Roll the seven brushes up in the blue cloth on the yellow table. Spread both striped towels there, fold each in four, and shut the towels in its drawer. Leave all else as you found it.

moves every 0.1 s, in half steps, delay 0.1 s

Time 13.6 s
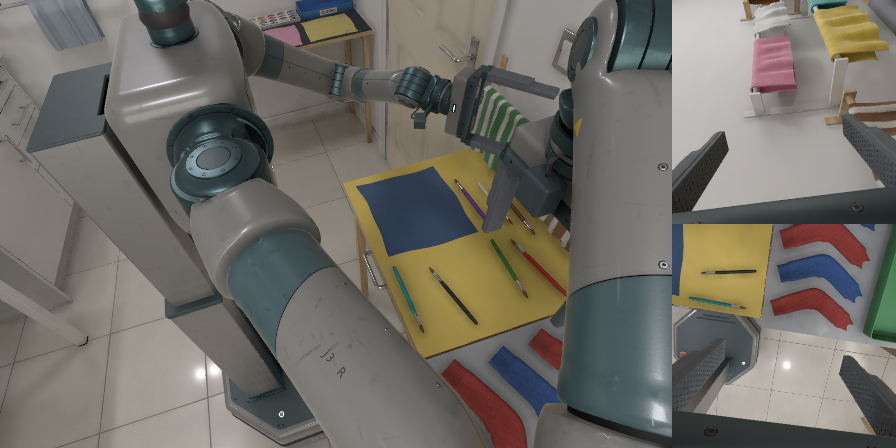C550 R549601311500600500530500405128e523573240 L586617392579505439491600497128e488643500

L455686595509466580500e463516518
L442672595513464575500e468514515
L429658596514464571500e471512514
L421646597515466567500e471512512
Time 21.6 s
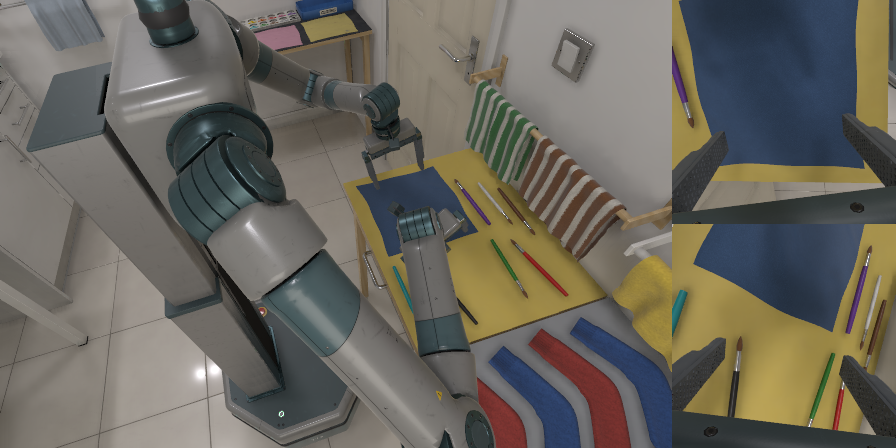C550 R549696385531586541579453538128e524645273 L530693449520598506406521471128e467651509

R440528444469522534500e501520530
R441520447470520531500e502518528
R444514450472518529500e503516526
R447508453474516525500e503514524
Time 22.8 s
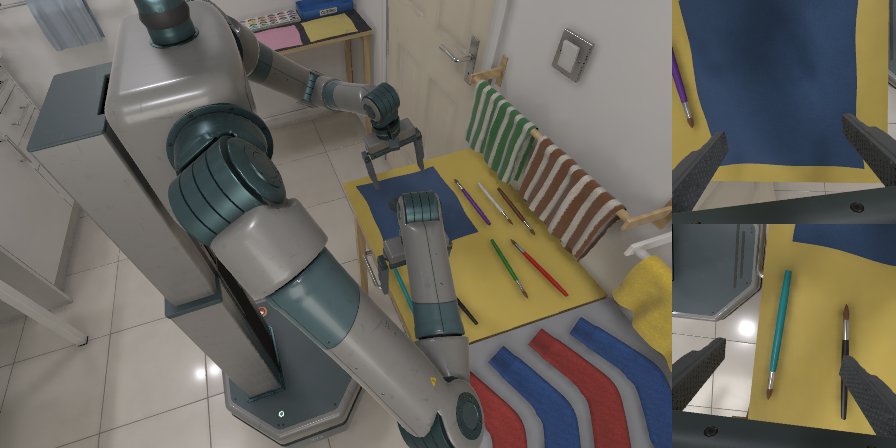C550 R529701366501600502596498527128e524651282 L530693449520598506406521471128e467651509

R493498496
hold
hold
hold
hold
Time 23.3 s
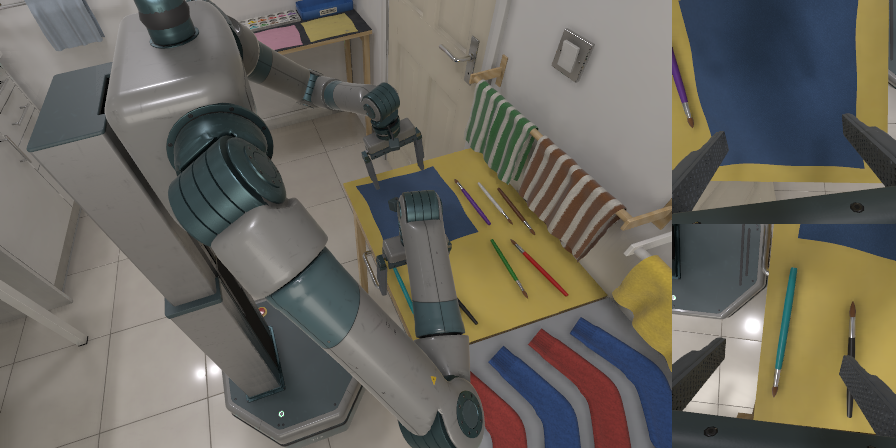C550 R528701365499600500596501526128e524651282 L530693449520598506406521471128e467651509

hold
hold
R498496501
hold
hold
R498498499
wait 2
R498506499501500498487 L515504498500500500489e516486503
R498514499501500498467e503494497 L532508497500500500472e532476505
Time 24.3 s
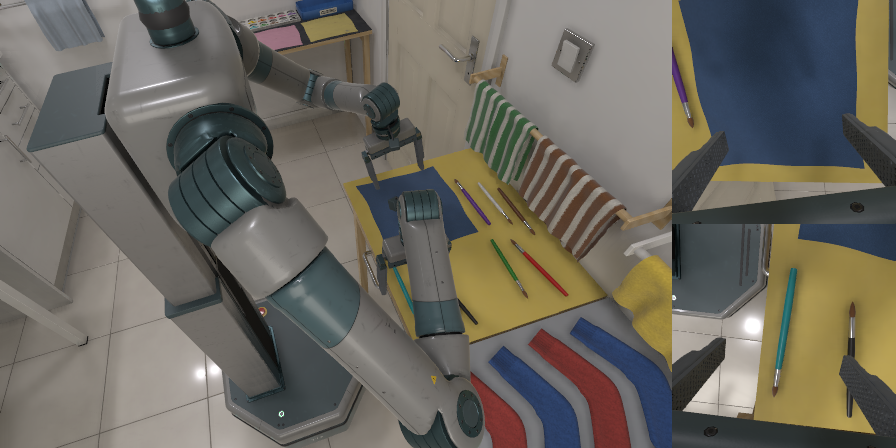C550 R528700365499600500596500526128e524651282 L530693449520598506406521471128e467651509

R496522499e499496496 L554514493e545474497
R499528498500500500475 L571516492500500500480
R498534499 L584520490
R498538499500500500474 L595520491500500500477
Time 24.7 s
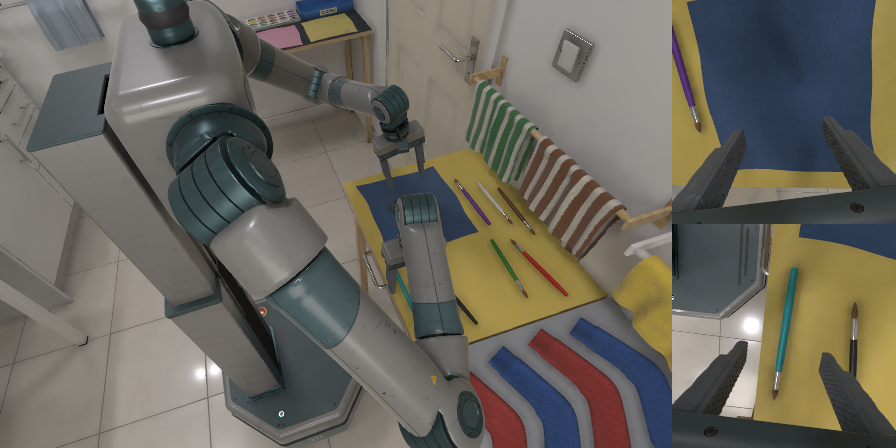C550 R527703365500600500596500526070e524651282 L537695448520598506406521472080e472648509

R496542499 L604522488
R496544499500500500485 L610522489501500498477
R498544499 L614524488
R498544499501500498500 L617524487501500498495
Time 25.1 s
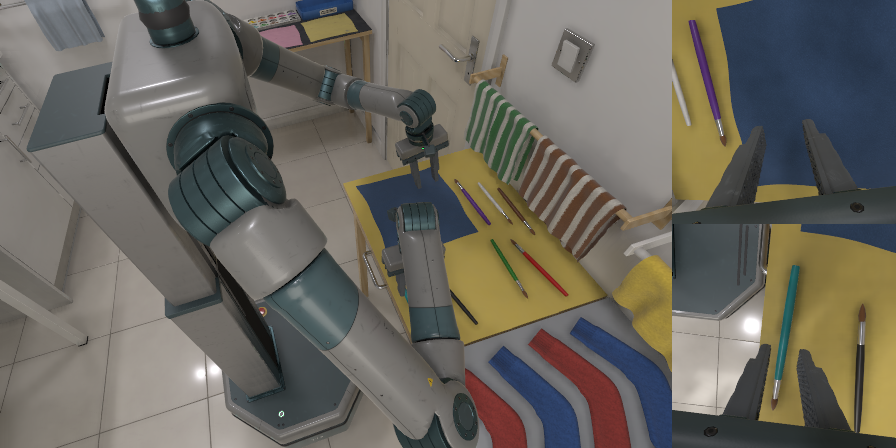C550 R527710365500600500596500526029e522652281 L552699447519598506406520471033e481647502

R498540499 L612526488
R498536499 L608528489
R498532499 L597532492
R498526499 L583534494
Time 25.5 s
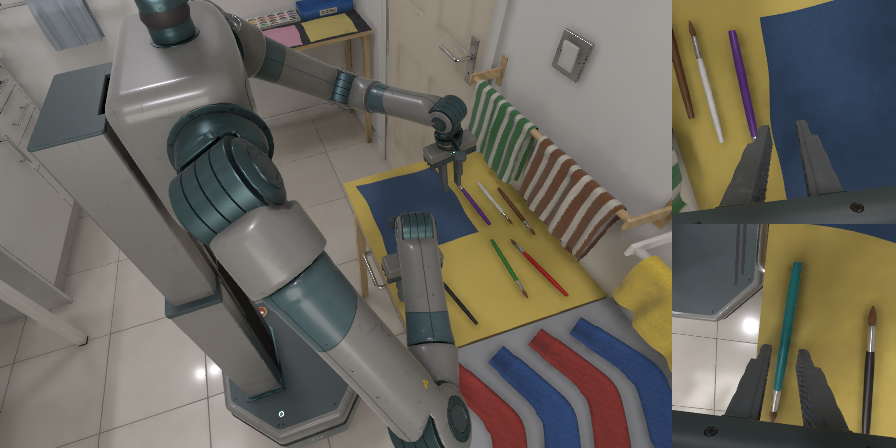C550 R527717364500600500596500526029e519654280 L572704445518598506406520471028e494644492

L566538497
L549538498
L528530498
hold
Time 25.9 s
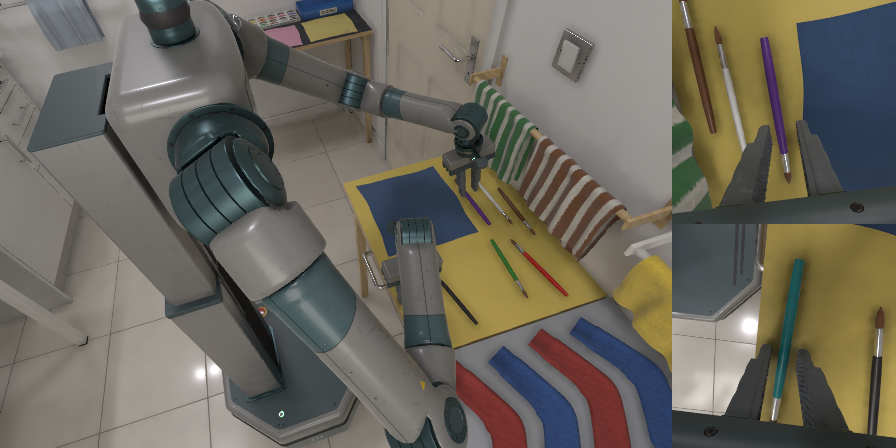C550 R528720364500600500596500527029e519654280 L582709444519598506406520471028e498643486

hold
L499500502
hold
hold
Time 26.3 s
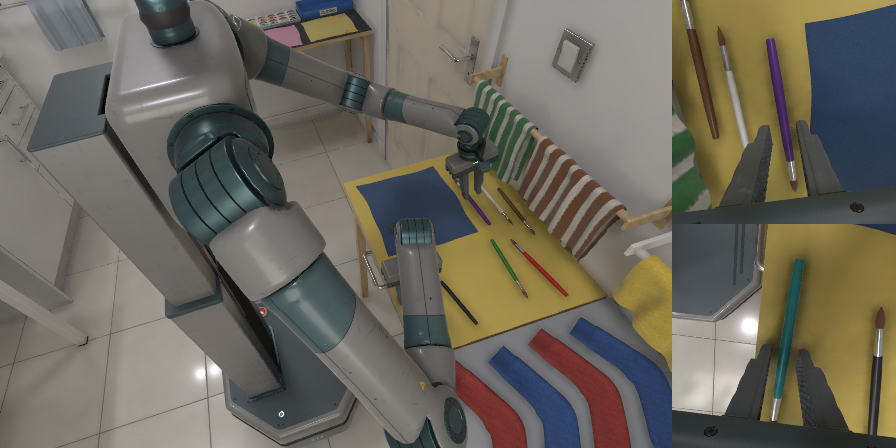C550 R527720364501600500596499526029e519654280 L584711444519598506406520472028e499644485

R499500502500500500496 L499504502
L500510500
R499498502500500500496 L502518501
L504522501
R499498502500500500496 L505526504
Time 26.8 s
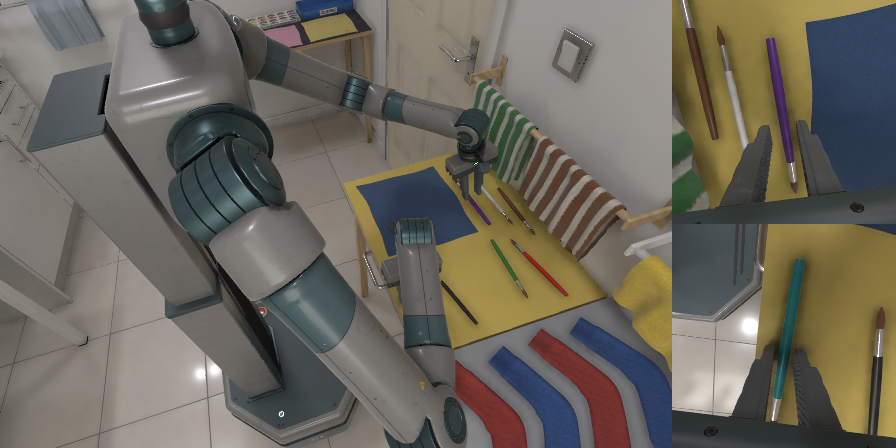C550 R527720364500600500596500527022e519654280 L584713444520598506406521472028e499644484

L503526503
R498498501500500500496 L503522503
L501518502
R498498499500500500496 L502512501
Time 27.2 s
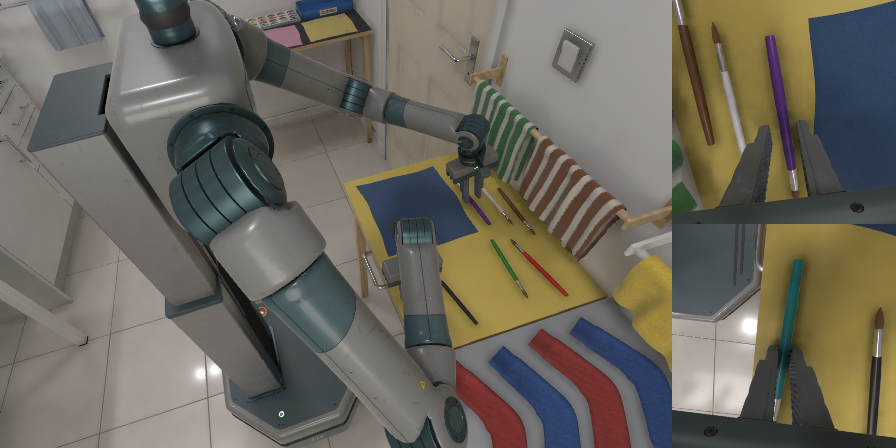C550 R528720365500600500596500527014e519654280 L585717445519598507406520472028e499645483

L500506500
R498498499500500500497
hold
hold
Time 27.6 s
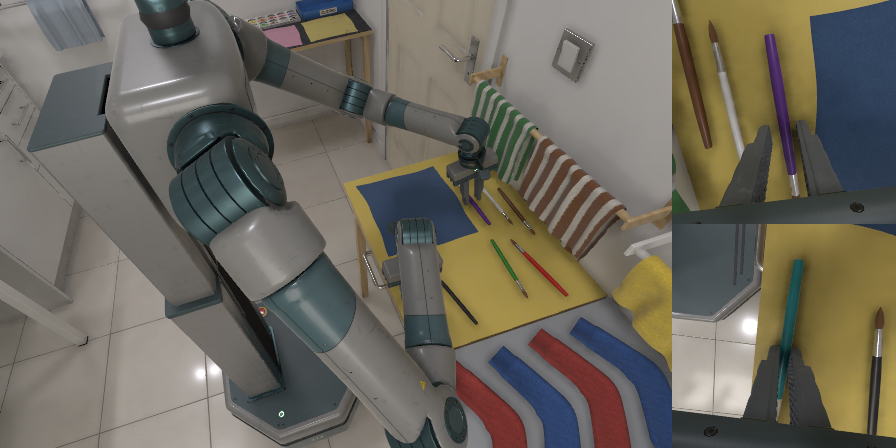C550 R528720364500600500596500527011e519654280 L586719445519598506406521472028e499645482

R498482508 L498498501498500499496
R497466518
R497452537 L498500501500500500496
R496448555
R498452577 L498500499500500500496
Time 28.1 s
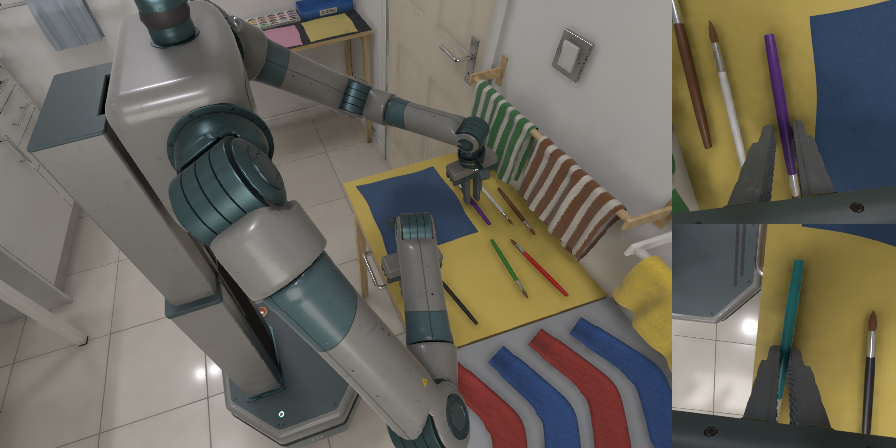C550 R527716367500600500596500526010e520655282 L586719445520598506406520471020e498645482

R497456593e549510600
R497464608e572488614 L498498499500500500496
R498470618498498499500e582474623
R497478627e584464632 L498498501501500498497
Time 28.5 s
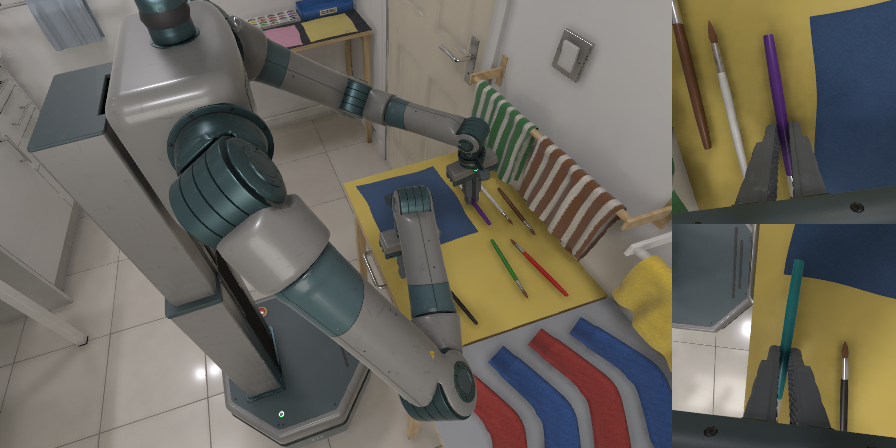C550 R527710380500600500596500527010e527656296 L586719444519598506406520471013e499645482

R498484633e565472639
R496490637 L498498501500500500497
R496496639 L498498501500500500500
R494504636502498499500 L498498499
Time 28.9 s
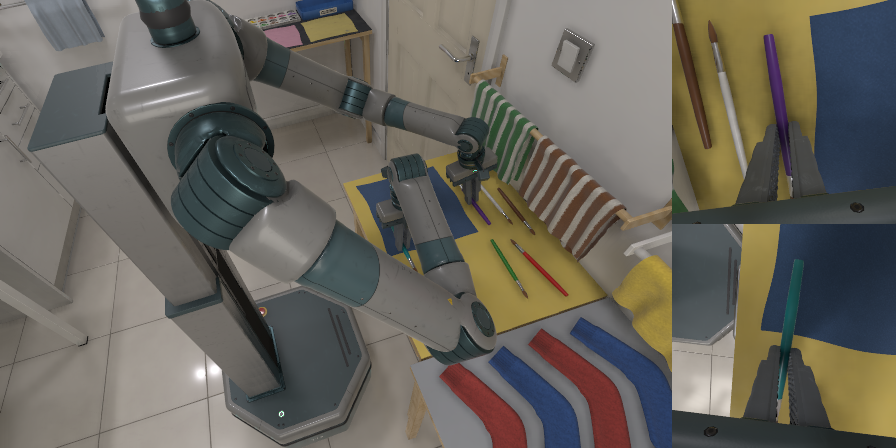C550 R527707400500600499596500527010e538652317 L586719445520598506406521472012e498646482

R498510633502498499500
R496518624
R497524614
R497532599
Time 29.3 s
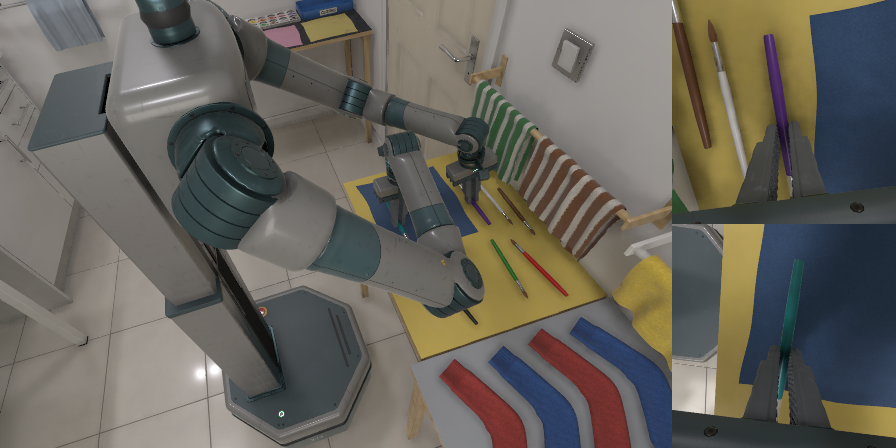C550 R526709423500600499596500528010e537652342 L586719445520598506406521472012e498645482

R497540585
R499546565
R499548544
R499536523
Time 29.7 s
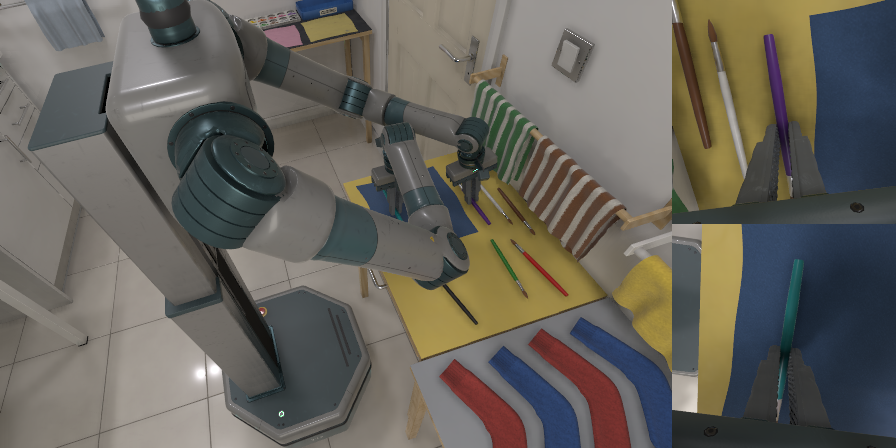C550 R526714435500600499596500528010e534653351 L586719445520598506406521472012e498645482

hold
hold
R498502499
hold
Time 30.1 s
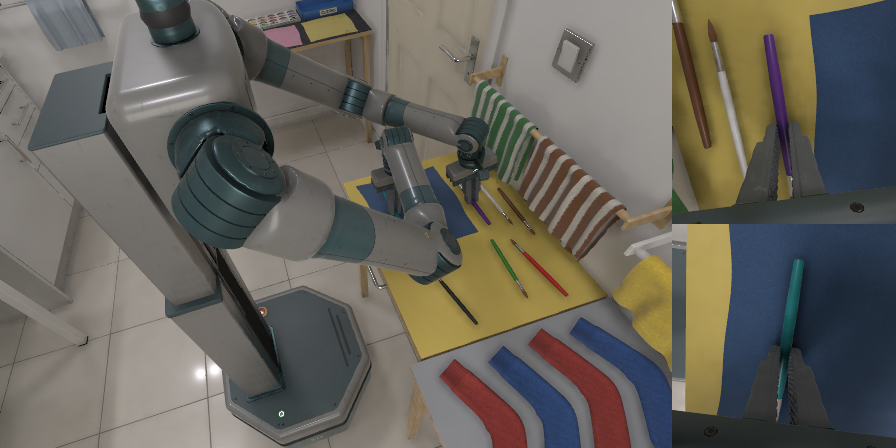C550 R526719438500600500596500528010e532654354 L586719445520598506406521472012e498645482

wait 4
L499498498
hold
hold
R499498498500498500511
hold
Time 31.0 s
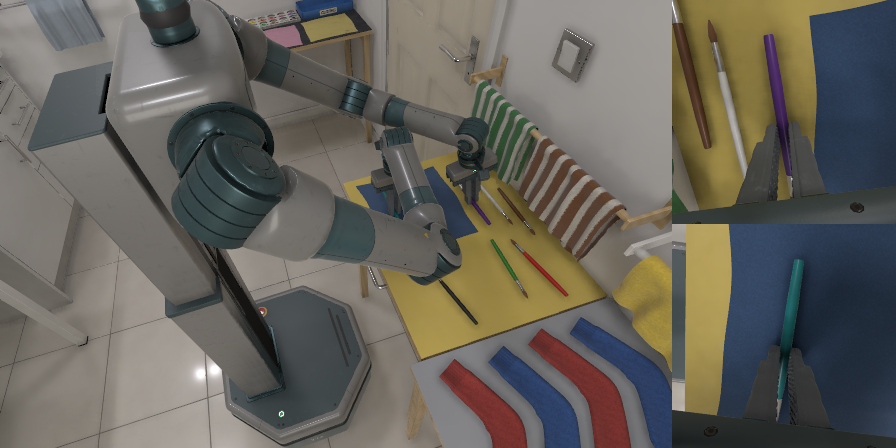C550 R526719438501600500596500528010e532654354 L586719445520598506406521471012e498645482

hold
hold
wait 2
R501488496
R502472492
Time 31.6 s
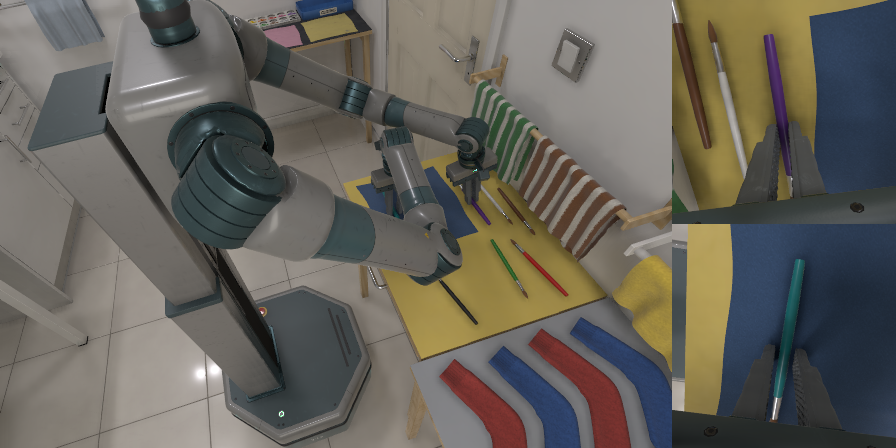C550 R526719438500600500596500529021e532654354 L586719445520598506406521471012e498645482

R506456481500498500500
R511448464500496500500
R519448445 L494492498
R526452428500494500500 L487478496
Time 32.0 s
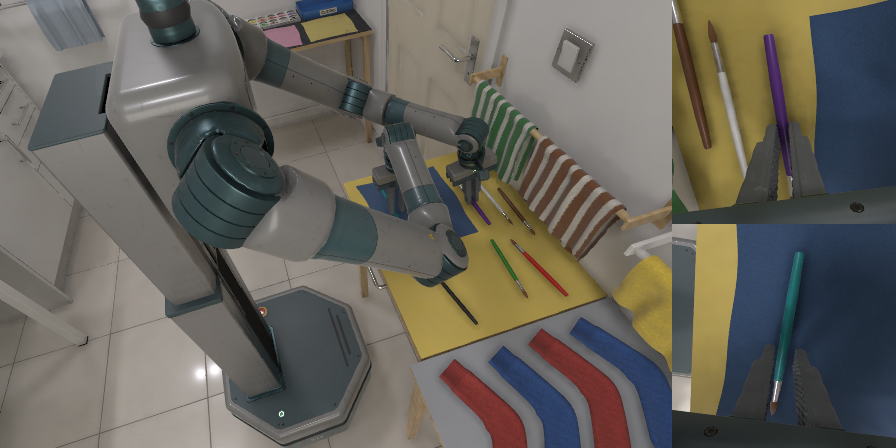C550 R527713435501600500595499530021e534652352 L586719445520598506406521472012e498645482

R532458414500494500500 L474466496
R538464401500492500500 L460458494
R541472391498492499505 L443460495499500502500
R544478382498492499500 L429462493499500504500
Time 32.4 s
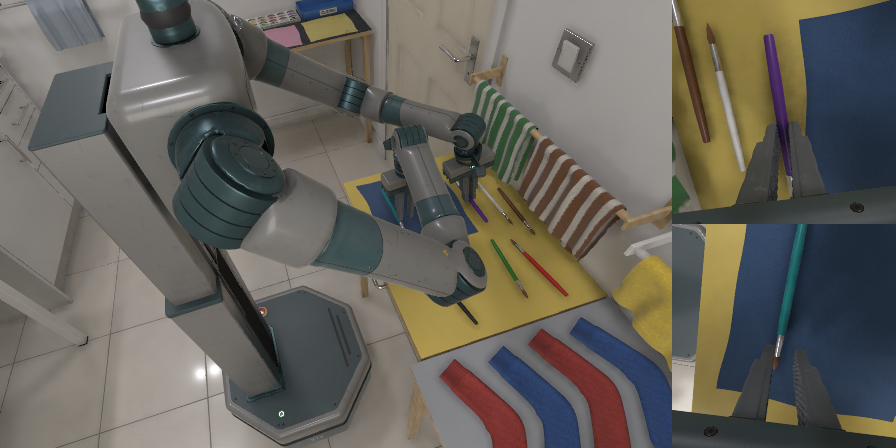C550 R533707422501600501594499533021e539650340 L582714444520598506406521471012e497645485

R545484378498492499500 L414468493498500508500
R546492374499492502500 L404474494497500511500
R547498372499492502500 L395480494495500515500
R547506372499492502500 L393484493495502515500
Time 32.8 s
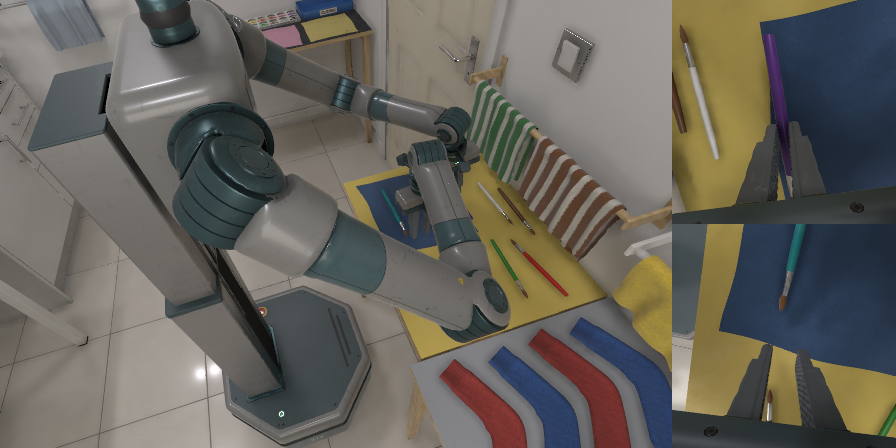C550 R540705403501600500593499537026e543646321 L569710443517598505406517471012e491647491

R548512377500492500500 L390492492495502517500
R547518380498492499500 L390498492495502517500
R542524387 L393506495497500518500
R538530396500494500500 L397514494497500516500
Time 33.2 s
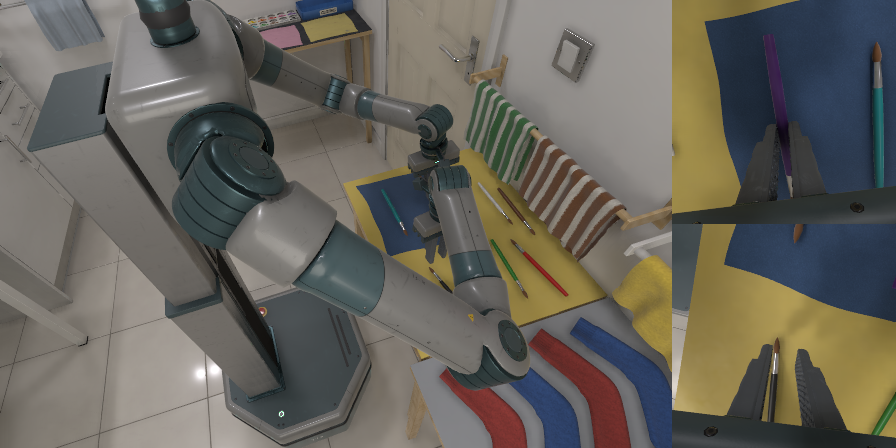C550 R548707384501600500591499541026e543642302 L552708442509600502405509472012e484650496

R534538408500494500500 L407524495498500514500
R530544421500494500500 L420534495497500511500
R523550438500494500500 L439540496
R515552457 L456544499498500506500
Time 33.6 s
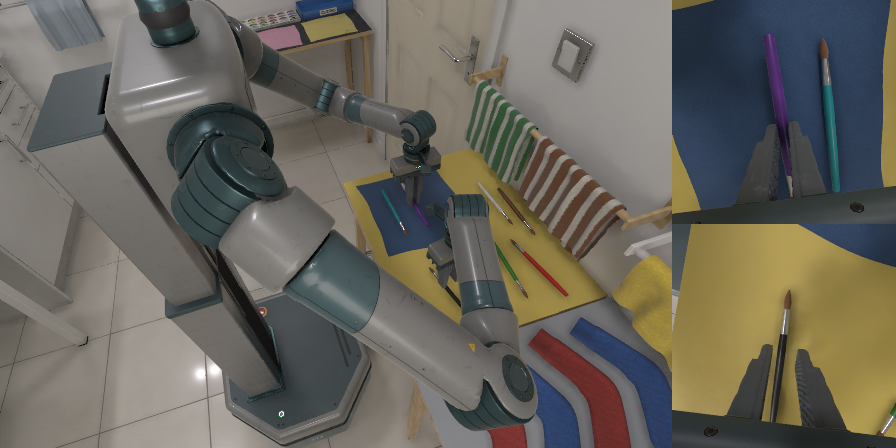C550 R554713370500600500590500544026e540639288 L539712441502600501404502472012e477653499

R508544473 L473536498
R504530487 L485524500
R501514496499498498500
R500502500
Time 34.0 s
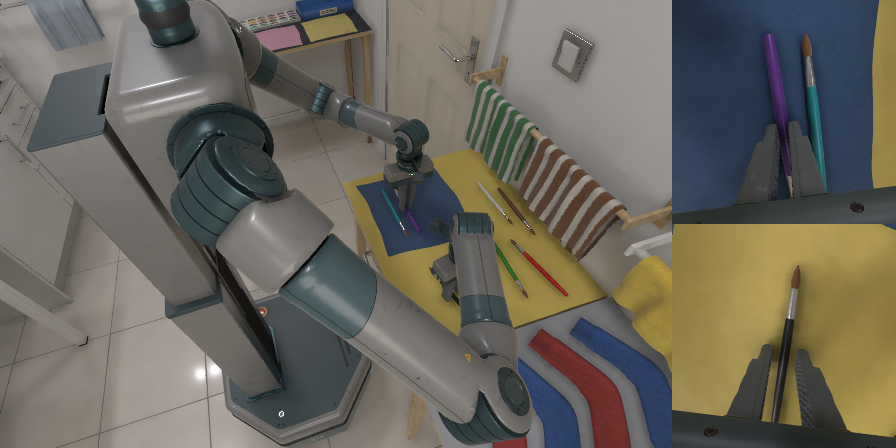C550 R555720366500600500589500546026e537639284 L535718440500600500404500472012e473655499

hold
R498498501500500500500
hold
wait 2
R498498499500500500496 L498498499500500500510
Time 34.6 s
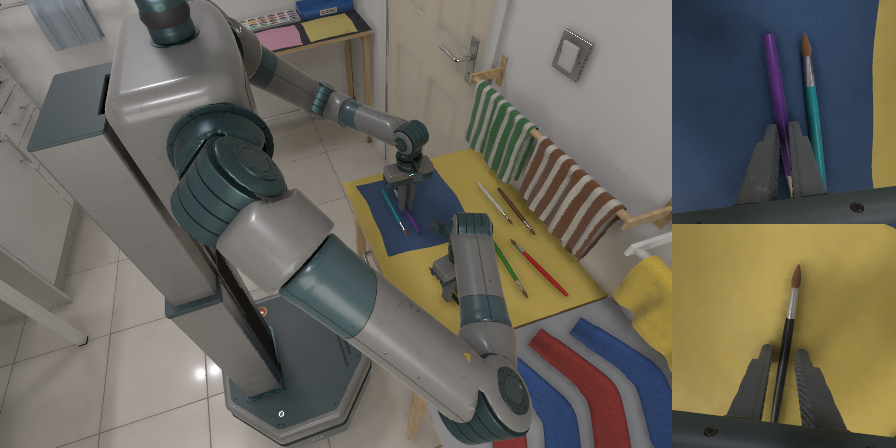C550 R555720366500600500589500546026e537639284 L534718440500600500404500472012e473655499

hold
R498498499500500500496
hold
R500498500500500500496
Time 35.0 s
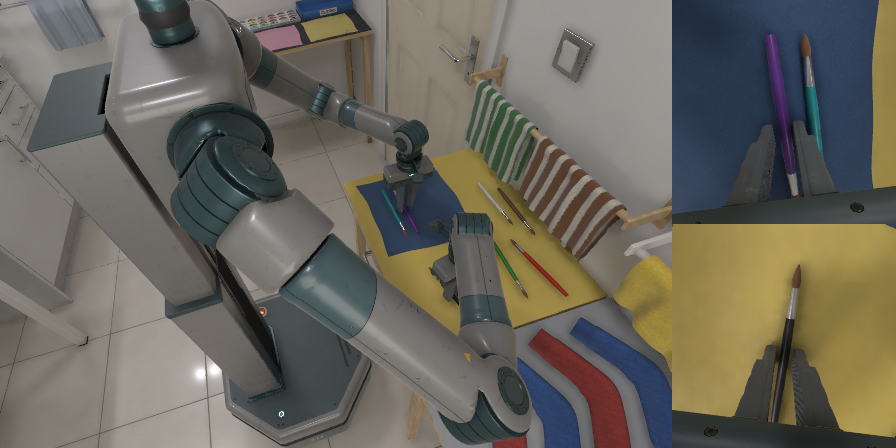C550 R555720366500600500589500546019e537639284 L534718440500600500404500472022e473655499

hold
R500498500500500500496
hold
R498498501501500498497
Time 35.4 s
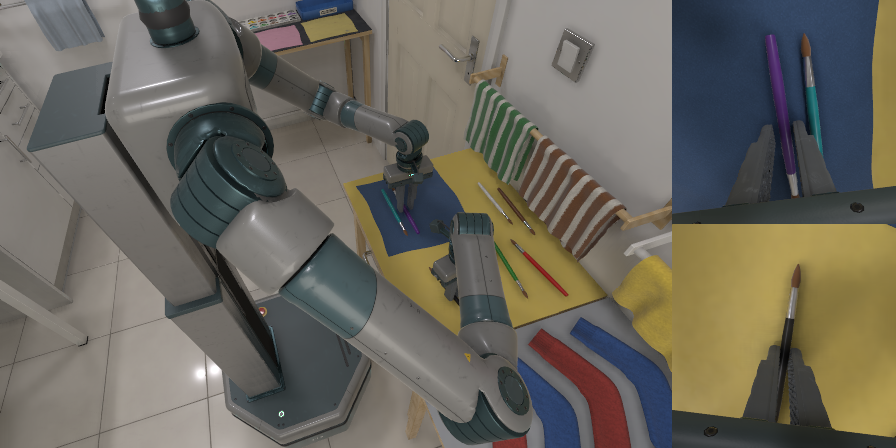C550 R556720366500600500589500546011e537639284 L534718440500600500404500472022e473655499

hold
hold
R498498499500500500500
hold
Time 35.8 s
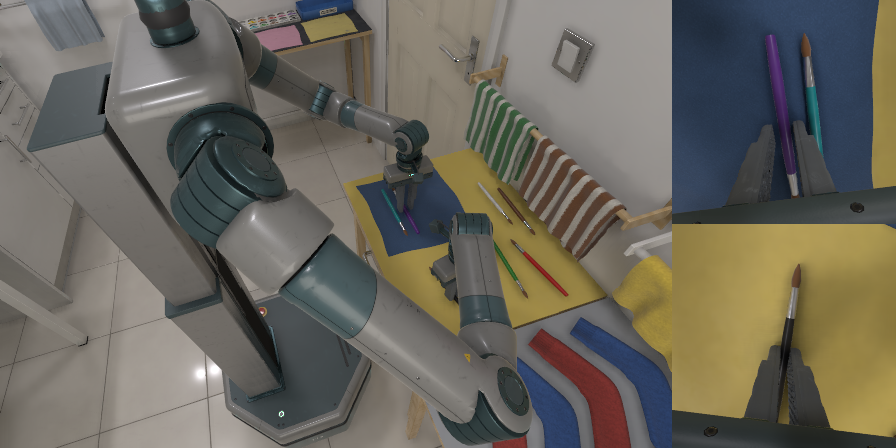C550 R556720366501600500589499546010e537639284 L534718440500600500404500472022e473655499

hold
L502492501
L506478500
L517466499501500498500
L530460499501500496500
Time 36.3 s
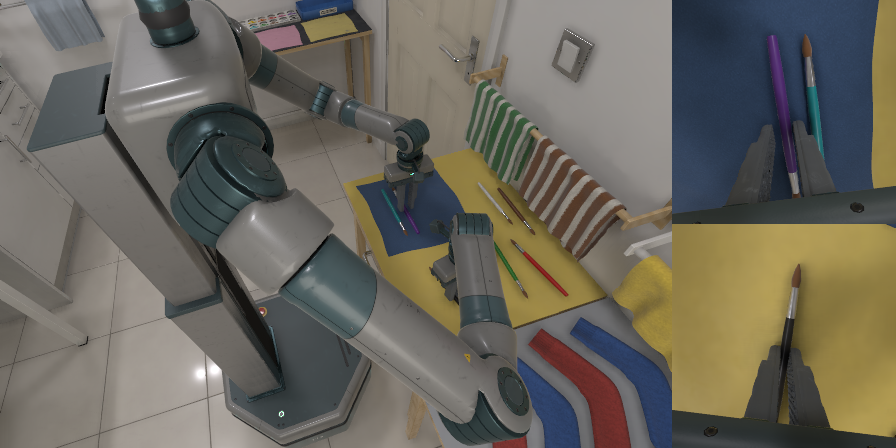C550 R556720366501600500589499546010e537639284 L535717440500600500404500472022e474655499

L547462497502500492500
L564466496504500487500
L576472496506498481504
L587478497508498475500
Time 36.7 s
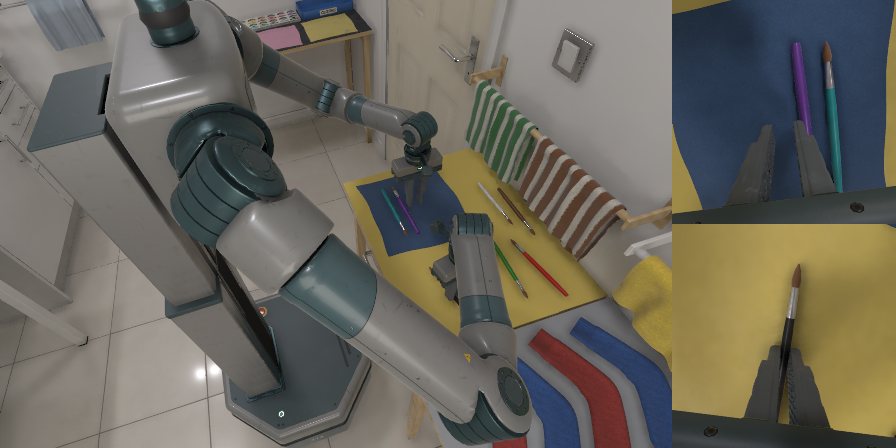C550 R556720366501600500589499546010e537639284 L544711440505600502404506472026e480652497

L593486497506498473497
L599490497507500469500
R496490505 L606494496507500469500
R494474513500502500500 L607498497510500467500
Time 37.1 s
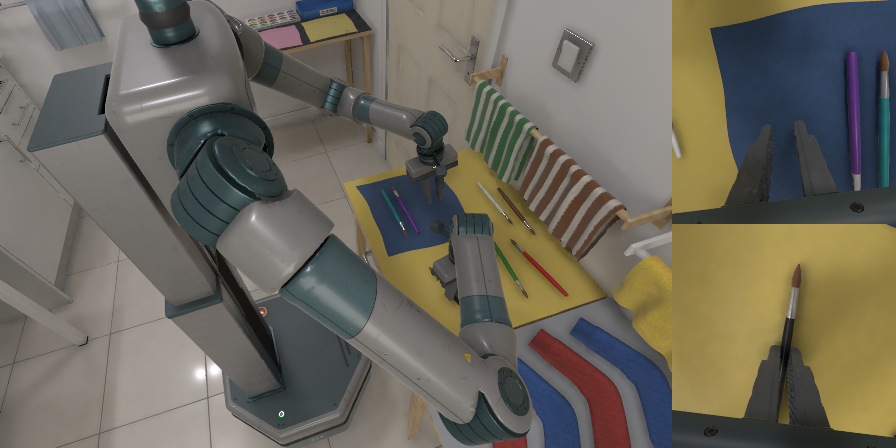C550 R556720366501600500589499546010e537639284 L557709439518598506406519471023e483651495

R490458526500504500500 L609500497509500471500
R482450545 L607504499507500477500
R474450565500506500500 L605506498505500485500
R467456582500506500500 L602510501
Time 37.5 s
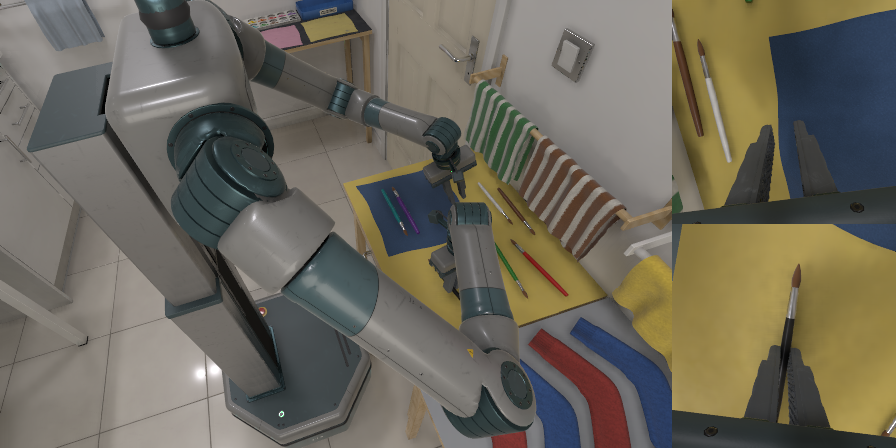C550 R554714370501600500590499545010e538639286 L574710439531595510410533472023e489650490

R462462599500508500500 L598512502
R458468611498508499500 L591514502
R455476620498508499500 L582514504499500498504
R453482628500508500500 L575514506
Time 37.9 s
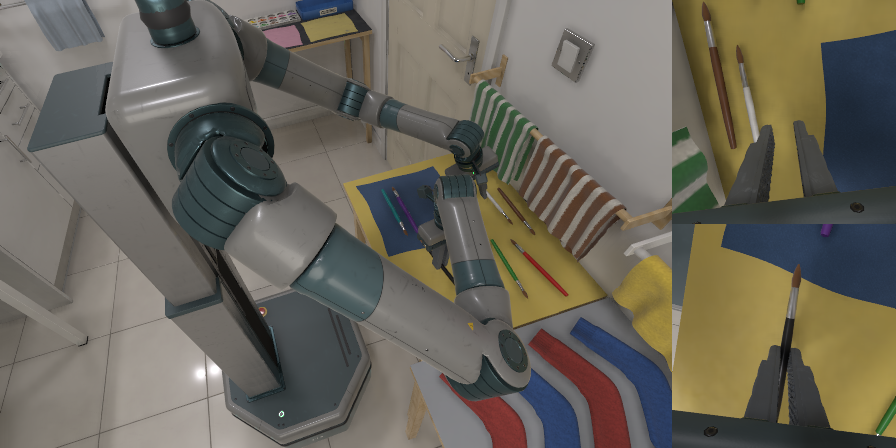C550 R549709385501600500591499541010e542642298 L590712439533594511410535472023e497647482

R452488632500508500500 L565514507
R451492636500508500500 L557514507501500498497
R449498633500508500500 L540512506
R450502631500510500500 L524506505
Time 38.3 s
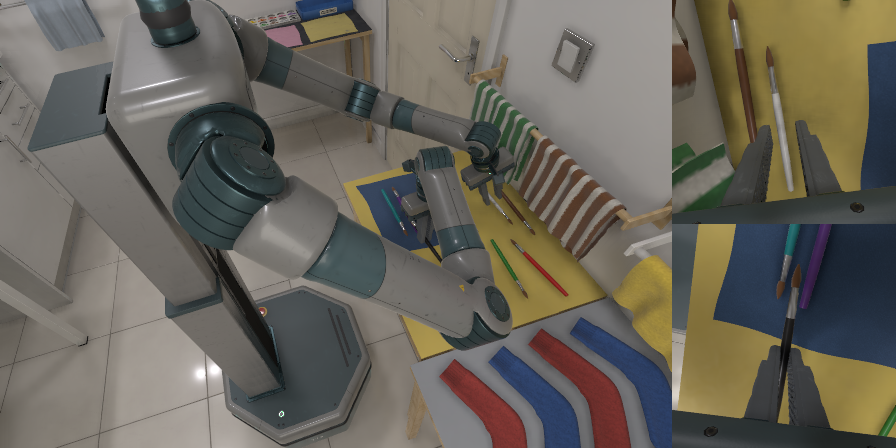C550 R541707405500600500593500537010e543647318 L600715440533594511411535472024e503644476

R454508626 L510502503
R456512618501508498500
R459518609502508499500
R463524595502508499500
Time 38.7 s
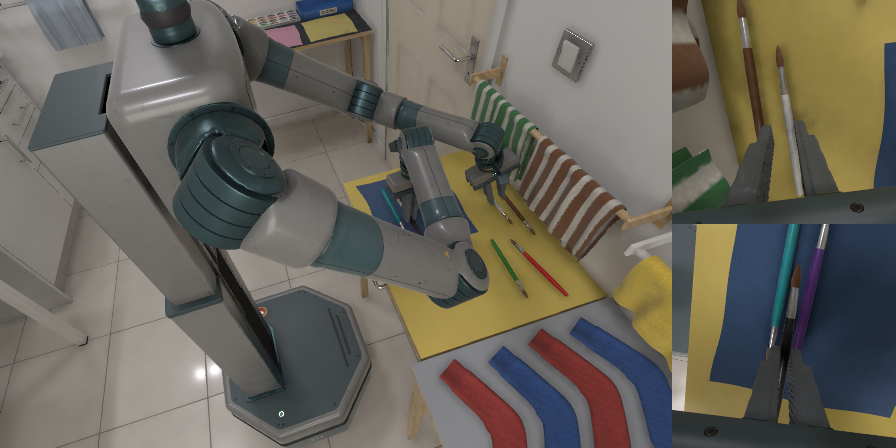C550 R534709425500600499595500533010e540650339 L603716441534593511411536472024e505643474

R470530579
R477538562501504498500
R483534541501504498500
R489524522
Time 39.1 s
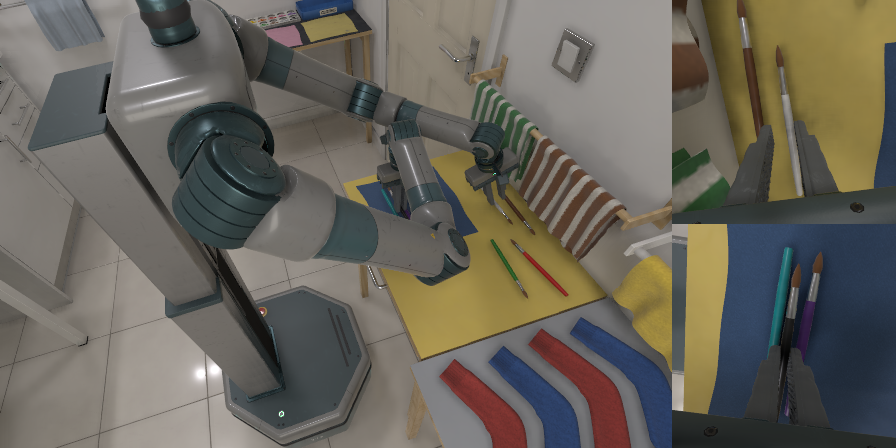C550 R530714437501600499596500530010e535652352 L603716441534593511411536472024e505643473

hold
R498502501502500501500
hold
L498498499
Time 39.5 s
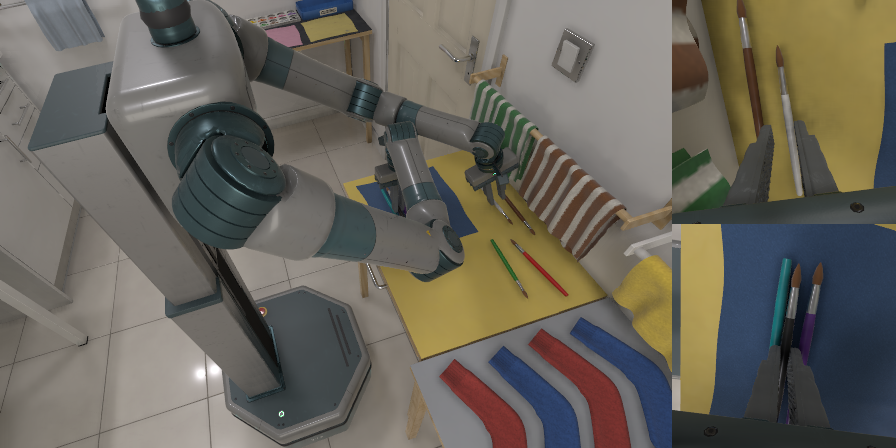C550 R529716439501600500596499529010e533653355 L603716441534593511411536472024e505643473

hold
R500498500500500500508 L498500499
L498506499
L498510499
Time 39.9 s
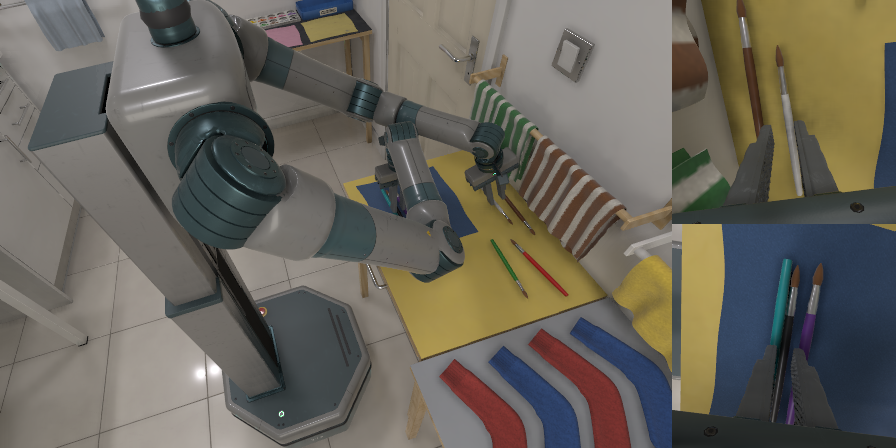C550 R529716439500600500596500529018e533653354 L603716441534593511411536472024e505643474

L498514499
L498512499
hold
R501490496 L498502499500500500497
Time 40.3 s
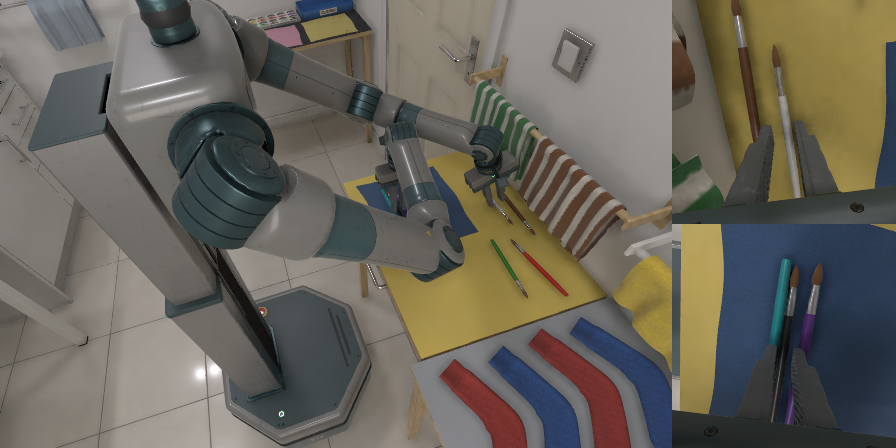C550 R529716439500600500596500529018e533653355 L603718441534593511411536472024e505643473

R507476492501502498500e515488492 L498500499
R518464480 L498502499500500500497
R532460470501502496500 L499500498500500500497
R544462457 L499502498501500498497
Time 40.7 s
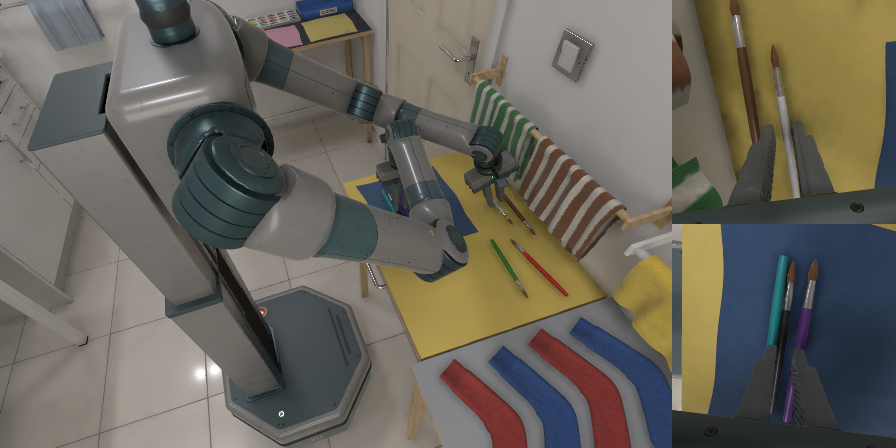C550 R531713438501600500596499528018e535651354 L602718441534594511411535472018e505643473

R555466448501502496500 L499502498501500498497
R567472439
R575476433501502496500 L498502499500500500497
R583480427501502496505
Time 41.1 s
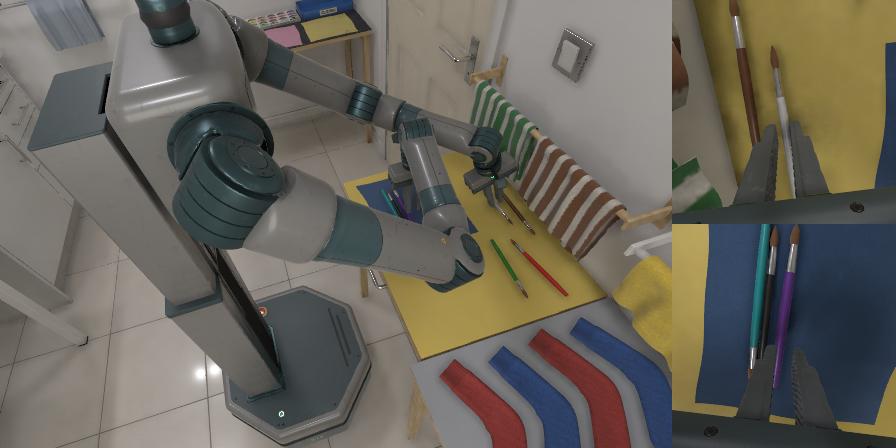C550 R539708430503600501596497527018e540648346 L602719441534593511411536472012e504644473

R589484420500502494500 L498500499500500500497
R594488418500502494500
R597494414500504494500 L498500499500500500497
R597498412502504494500
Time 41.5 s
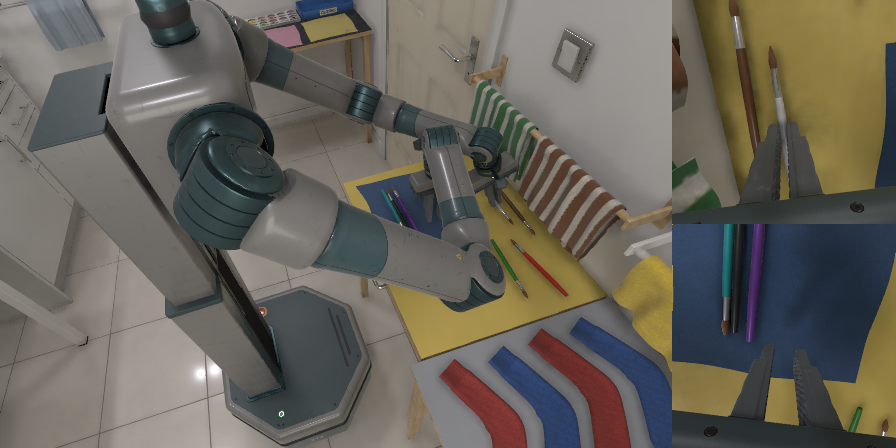C550 R553706418506600501596494526023e544645334 L603719441534593511411536472007e504644473

R599502413 L498506501500500500497
R599504413502502494504
R598508417502502494500
R495498503500500500500 L498498499
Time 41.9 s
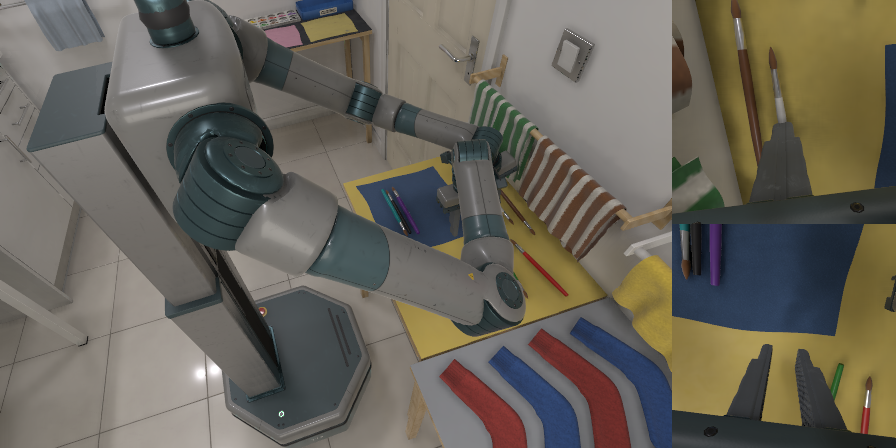C550 R569706405508600502597492525027e547641322 L603718441535593511411536472000e504644473

hold
hold
hold
hold
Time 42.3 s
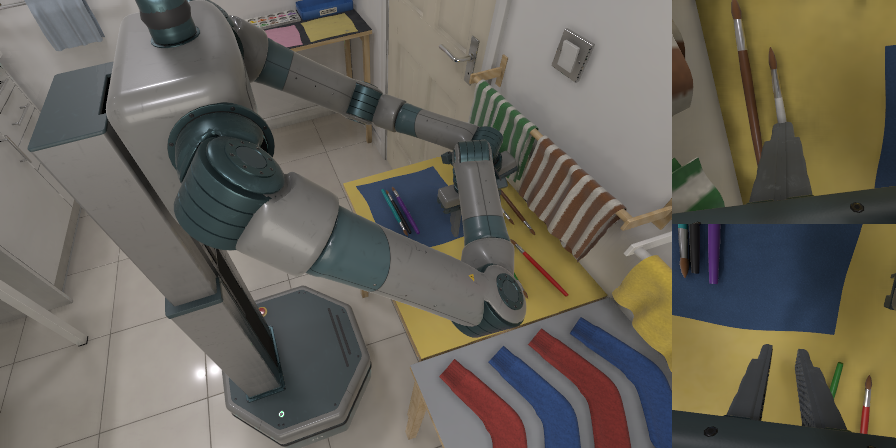C550 R567706406508600502597492525027e547641321 L603718440535593510411536472000e504644473

hold
hold
hold
R506500493 L494490500
